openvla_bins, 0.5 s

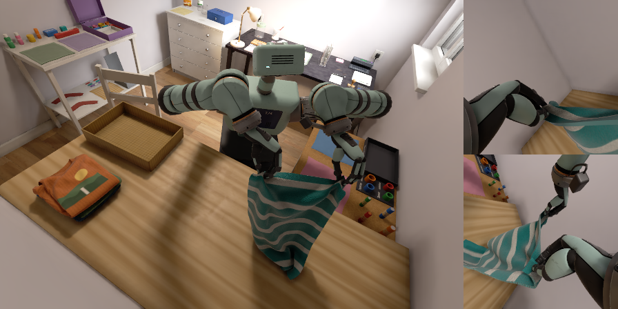R 74 42 526, -12 91 39, 96 21 -20, 1, tips 12 36 103, 13 50 105, 3 49 104. L 270 62 541, -12 91 39, -65 -37 67, 0, tips 13 -37 102, 17 -50 105, 3 -48 105. Base. Camera 794, 12 -65 -75

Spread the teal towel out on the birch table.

133 102 99 128 128 128 0 128 128 128 128 128 128 128 128 128 133 103 99 128 128 128 0 128 128 128 128 128 128 128 128 128 128 128 128
